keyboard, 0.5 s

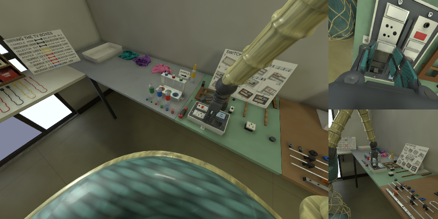R 273 535 386, 1 100 0, 53 -1 85, 43. Base. Camera 602, 0 77 63, 100 0 0

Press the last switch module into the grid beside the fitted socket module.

> f13 s1 x10
